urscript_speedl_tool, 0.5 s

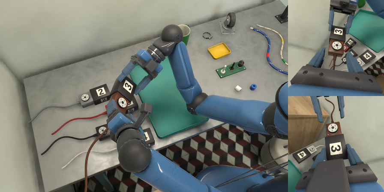R -55 739 444, -67 37 -65, -67 -67 30, 65. L -76 704 325, -23 59 77, 67 67 -31, 68. Camera 1033, 0 88 48, 100 0 0

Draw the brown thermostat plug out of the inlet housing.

speedl(in_tool([0.000, 0.000, 0.000, 0.00, 0.00, 0.00]), a=5) # right
rq_move(106) # right
speedl(in_tool([-0.003, 0.000, 0.026, 0.00, 0.00, 0.00]), a=5) # left
rq_move(71) # left
